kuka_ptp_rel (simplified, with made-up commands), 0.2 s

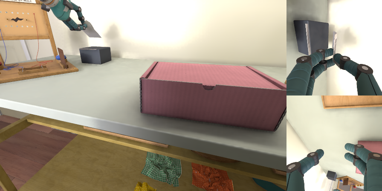R joints 101 78 -58 87 -77 71 37, 633 -248 966, 32 38 -87, -95 12 -30, 44, tips 0 -31 146, 12 30 146, -12 30 147. L joints 84 86 -57 77 -110 28 27, 753 481 962, 88 0 -48, 48 0 88, 0, tips 0 7 144, 12 -8 146, -12 -3 144. Torso joints 381. Base. Head 17 25. Camera 183 27 936, 86 26 -43, 29 -96 0

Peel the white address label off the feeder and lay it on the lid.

L: PTP_REL {A1 0.13, A2 0.43, A3 0.36, A4 0.75, A5 -0.98, A6 0.31, A7 0.90}
